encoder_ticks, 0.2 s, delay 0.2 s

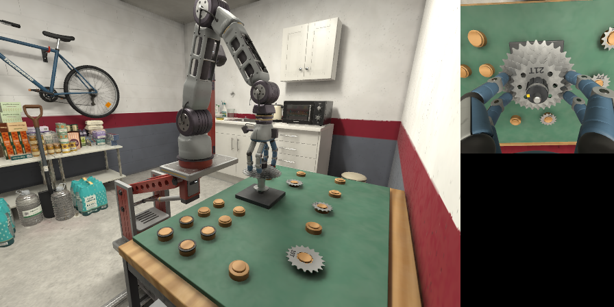R joints 2 11 135 0 33 -92, 653 -14 139, 1 0 -100, 1 100 0, 87, tips 18 -52 147, 18 52 147, -18 52 147, -18 -51 147. Torso joints 391. Camera 994 -657 359, -59 77 -24, 80 61 1
2073,2170,3588,2046,2426,1006,87,18,-52,147,18,52,147,-18,52,147,-18,-51,147,391

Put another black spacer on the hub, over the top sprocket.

2073,2150,3580,2047,2454,1006,88,18,-51,147,18,52,147,-18,52,147,-18,-51,147,391
